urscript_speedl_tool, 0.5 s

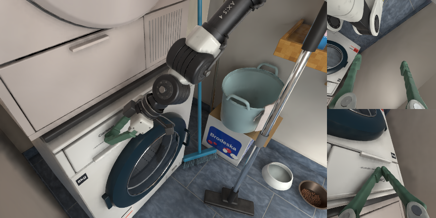R -148 482 371, -70 71 -5, 7 0 -100, 0. L 480 635 -256, -56 81 14, -7 12 -99, 124. Camera 1283, 1 69 72, 100 -2 0

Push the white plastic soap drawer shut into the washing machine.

speedl(in_tool([0.028, 0.045, -0.034, 0.00, 0.00, 0.00]), a=5) # right
rq_move(255) # right
speedl(in_tool([0.000, 0.000, 0.000, 0.00, 0.00, 0.00]), a=5) # left
rq_move(0) # left
